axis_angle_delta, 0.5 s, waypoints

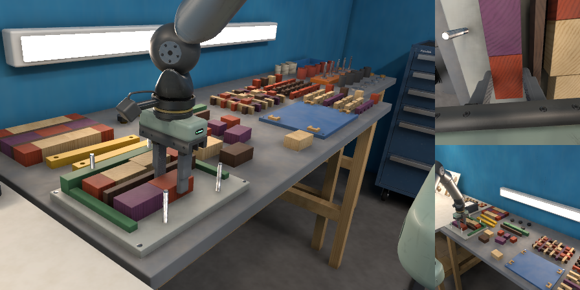R 493 263 43, 0 0 -100, 100 1 0, 43. Base. Camera 100 683 351, 54 -75 -38, -79 -60 7

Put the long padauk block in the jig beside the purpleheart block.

position: 0.0 0.0 0.0; gripper: 5.8
